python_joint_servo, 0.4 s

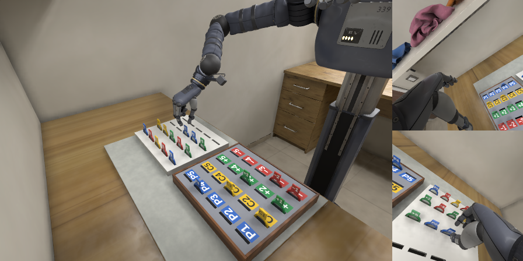R joints 58 68 -82 110 32 -55 72, 539 -339 949, 6 -1 -100, 98 -18 6, 8, tips 15 30 125, 15 64 125, 7 44 74, -10 40 66, -21 39 59. L joints 102 25 -66 90 67 -102 58, 580 82 1328, 0 0 -100, -100 0 0, 96, tips 15 12 123, 21 -106 124, 4 -106 125, -13 -107 122, -28 -104 102. Torso joints 799. Base. Camera 917 211 1325, -52 -67 -53, -78 63 -3
right.servo_j([1.017, 1.185, -1.424, 1.912, 0.552, -0.956, 1.252])
right.gripper.move(0.008)
right.move_thumb(0.015, 0.030, 0.125)
right.move_index(0.015, 0.064, 0.125)
right.move_middle(0.007, 0.044, 0.074)
right.move_ring(-0.010, 0.040, 0.066)
right.move_little(-0.021, 0.039, 0.059)
left.servo_j([1.785, 0.430, -1.156, 1.571, 1.172, -1.779, 1.017])
left.gripper.move(0.096)
left.move_thumb(0.015, 0.012, 0.123)
left.move_index(0.021, -0.106, 0.124)
left.move_middle(0.004, -0.106, 0.125)
left.move_ring(-0.013, -0.107, 0.122)
left.move_little(-0.028, -0.104, 0.102)
torso.move(0.799)
base.move(0.000, 0.000, 0.000)

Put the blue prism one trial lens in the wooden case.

right.servo_j([0.996, 1.169, -1.427, 1.885, 0.529, -0.937, 1.263])
right.gripper.move(0.002)
right.move_thumb(0.015, 0.035, 0.125)
right.move_index(0.015, 0.060, 0.125)
left.servo_j([1.785, 0.430, -1.157, 1.570, 1.172, -1.779, 1.017])
